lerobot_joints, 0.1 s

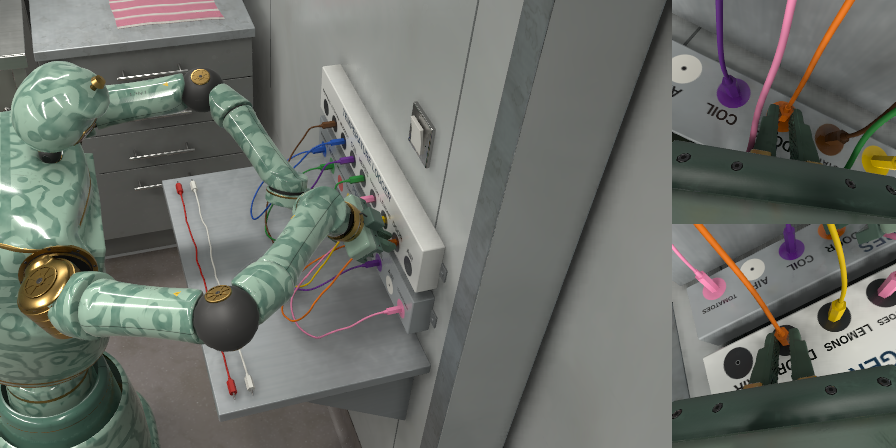R joints 128 41 -112 98 -124 57 -121, 673 -179 217, 71 18 -68, 0 97 25, 13. L joints 110 5 -109 79 -146 65 -96, 671 -47 97, 71 -17 -68, -2 97 -26, 13. Torso joints 229. Base. Camera 221 -1159 1269, 24 68 -69, 96 -29 5
{"right_j1.pos": 127.9, "right_j2.pos": 41.1, "right_j3.pos": -111.7, "right_j4.pos": 98.1, "right_j5.pos": -123.7, "right_j6.pos": 57.4, "right_j7.pos": -121.4, "right_grip.pos": 12, "left_j1.pos": 109.8, "left_j2.pos": 5.1, "left_j3.pos": -109.2, "left_j4.pos": 79.3, "left_j5.pos": -145.9, "left_j6.pos": 65.2, "left_j7.pos": -96.5, "left_grip.pos": 12, "t1.pos": 228.5, "forward.pos": 0.0, "left.pos": 0.0, "turn_left.pos": 0.0}

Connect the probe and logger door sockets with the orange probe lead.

{"right_j1.pos": 126.8, "right_j2.pos": 40.2, "right_j3.pos": -111.4, "right_j4.pos": 95.7, "right_j5.pos": -123.8, "right_j6.pos": 55.9, "right_j7.pos": -121.6, "right_grip.pos": 0, "left_j1.pos": 108.7, "left_j2.pos": 4.4, "left_j3.pos": -109.1, "left_j4.pos": 76.0, "left_j5.pos": -146.1, "left_j6.pos": 63.4, "left_j7.pos": -97.1, "left_grip.pos": 0, "t1.pos": 228.4, "forward.pos": 0.3, "left.pos": 0.0, "turn_left.pos": 0.0}
